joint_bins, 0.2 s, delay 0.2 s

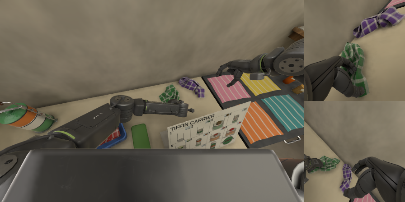R joints 93 92 -85 131 82 -61 21, 421 -317 1142, 0 0 -100, 94 34 0, 50, tips 13 8 105, 20 71 105, 5 71 105, -8 34 55, -18 33 50. L joints 52 -11 -101 67 18 -79 101, 441 -154 828, 0 0 -100, -100 -10 0, 44, tips 12 -11 105, 20 -67 105, 6 -67 105, -8 -34 56, -17 -33 50. Torso joints 824. Base. Head 0 60. Camera 120 -3 1477, 50 0 -87, 0 -100 0

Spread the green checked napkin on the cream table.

128 128 128 128 128 128 128 158 128 128 128 128 128 128 128 128 128 128 128 128 128 128 128 123 127 133 123 122 130 124 139 128 128 128 128 128 128 128 128 128 128 128 128 128 128 128 128 128 128 128 128 128
